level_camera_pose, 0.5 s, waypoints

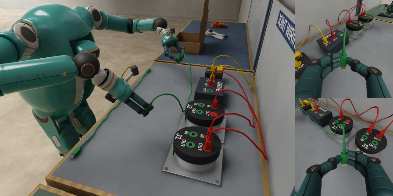R -8 386 622, 66 71 25, 38 -3 -93, 10, tips 0 -13 143, 12 15 145, -12 14 145. L 151 391 1092, 34 55 -76, -93 8 -36, 10, tips 0 13 142, 12 -15 145, -12 -14 145. Base. Camera 539, 0 49 87, 100 1 0
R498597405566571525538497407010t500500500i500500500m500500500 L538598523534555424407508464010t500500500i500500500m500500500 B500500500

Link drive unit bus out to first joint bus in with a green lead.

R509597402592539503505496400000t500531480i500472485m500471484 L534598500573523436433506426000t500469480i500528486m500528486
